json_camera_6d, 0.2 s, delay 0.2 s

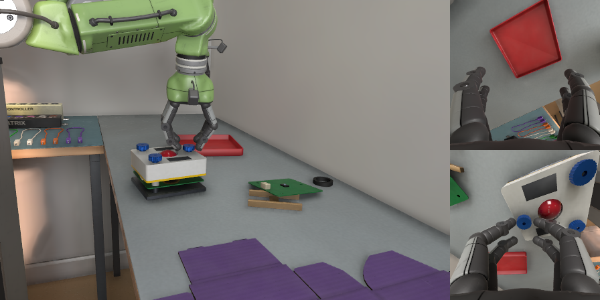R -80 -20 748, -9 89 45, -98 0 -20, 28, tips 19 -22 146, 18 22 146, -18 22 147, -18 -22 146. L -90 -176 1030, -5 96 26, -24 24 -94, 126, tips 18 74 147, 18 -74 147, -18 -74 147, -18 74 147. Base. Camera 270, 4 -96 -26
{"right": {"position": [-0.080, -0.020, 0.748], "rotation": [0.182, 0.454, -0.872, -0.979, 0.003, -0.203], "gripper": 0.028, "thumb": [0.019, -0.022, 0.146], "index": [0.018, 0.022, 0.146], "middle": [-0.018, 0.022, 0.147], "ring": [-0.018, -0.022, 0.146]}, "left": {"position": [-0.090, -0.176, 1.030], "rotation": [0.969, 0.106, -0.221, -0.241, 0.240, -0.940], "gripper": 0.126, "thumb": [0.018, 0.074, 0.147], "index": [0.018, -0.074, 0.147], "middle": [-0.018, -0.074, 0.147], "ring": [-0.018, 0.074, 0.147]}, "base": [0.000, 0.000, 0.000]}

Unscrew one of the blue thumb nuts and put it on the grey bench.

{"right": {"position": [-0.065, -0.019, 0.744], "rotation": [-0.694, 0.347, -0.631, -0.714, -0.217, 0.665], "gripper": 0.028, "thumb": [0.019, -0.023, 0.146], "index": [0.018, 0.023, 0.146], "middle": [-0.018, 0.022, 0.147], "ring": [-0.018, -0.022, 0.146]}, "left": {"position": [-0.090, -0.176, 1.030], "rotation": [0.969, 0.105, -0.222, -0.241, 0.241, -0.940], "gripper": 0.126, "thumb": [0.018, 0.074, 0.147], "index": [0.018, -0.074, 0.147], "middle": [-0.018, -0.074, 0.147], "ring": [-0.018, 0.074, 0.147]}, "base": [0.000, 0.000, 0.000]}
